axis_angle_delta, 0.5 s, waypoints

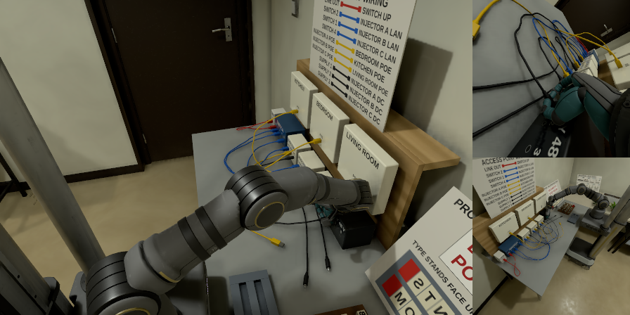R 536 284 778, 10 0 -99, -20 98 -2, 0, tips 19 31 90, 16 48 92, 5 38 53. Base. Camera 230 -285 1455, 8 81 -58, 99 -15 -7

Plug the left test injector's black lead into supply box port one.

position: 0.2 -0.2 0.0; rotation: -0.28 -0.84 -0.46 0.3; thumb: -0.1 2.2 -1.6; index: 0.5 -2.2 -1.8; middle: 0.0 0.0 0.0
base: 0.0 0.0 0.0
